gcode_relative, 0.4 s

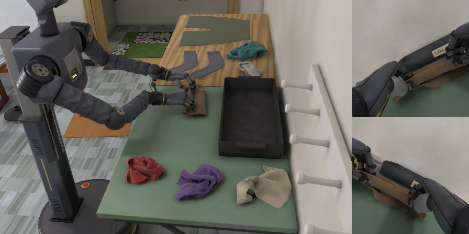R 568 217 33, 53 29 -80, 82 7 57, 0, tips 15 50 120, 20 60 126, 3 56 125, -12 52 122, -28 55 109. L 557 363 35, 58 -19 -79, -81 -7 -58, 0, tips 17 -44 123, 24 -58 126, 3 -57 125, -12 -52 119, -27 -53 109. Base. Camera 801 -1345 1019, -16 82 -55, 99 15 -6

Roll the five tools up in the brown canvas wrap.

T1 G91 G1 X-0.7 Y-0.3 Z0.8 A0.0 B0.0 C0.0 S12.9
T1 M100 (thumb) -4.6 -43.6 19.4
T1 M100 (index) 1.6 22.2 8.6
T1 M100 (middle) -0.3 14.6 5.2
T1 M100 (ring) 0.0 8.9 -0.1
T1 M100 (little) -0.1 8.3 0.0
T2 G91 G1 X-0.7 Y-0.3 Z-0.2 A0.0 B0.0 C0.0 S11.2
T2 M100 (thumb) -5.0 43.4 20.1
T2 M100 (index) 1.3 -25.9 9.6
T2 M100 (middle) -0.5 -12.8 4.5
T2 M100 (ring) 0.0 -8.5 2.4
T2 M100 (little) 0.0 -7.1 -1.1
